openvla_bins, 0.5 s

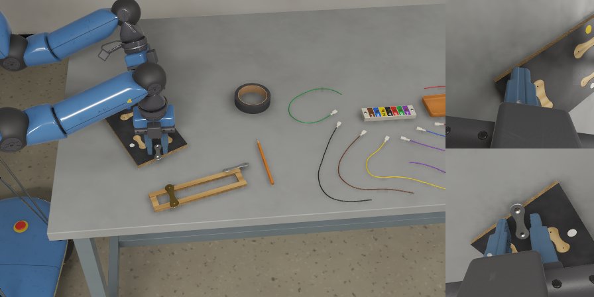R -162 -3 1492, 0 67 74, -100 6 -6, 27. L -199 -147 1621, 22 90 37, -9 40 -91, 0. Camera 1126, 0 -68 -74

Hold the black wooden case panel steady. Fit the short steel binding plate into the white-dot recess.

128 132 133 128 128 128 72 128 131 132 128 128 128 0
